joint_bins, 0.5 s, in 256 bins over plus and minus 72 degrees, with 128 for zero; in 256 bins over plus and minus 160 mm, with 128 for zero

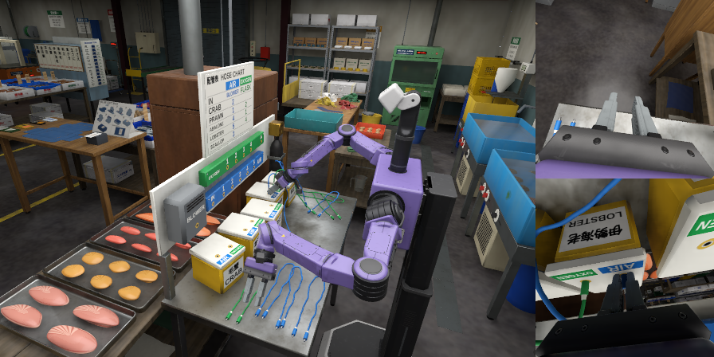R joints 108 37 62 107 35 69 -114, 612 -124 164, 67 0 -74, 0 100 0, 11. L joints 147 96 29 115 -88 -128 -26, 405 570 159, 0 64 -77, 100 0 0, 28. Torso joints 795. Base. Camera 104 1255 929, 32 -84 -43, -93 -37 3

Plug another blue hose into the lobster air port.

128 128 128 128 127 128 129 76 128 128 128 128 128 129 128 77 128 128 128 128
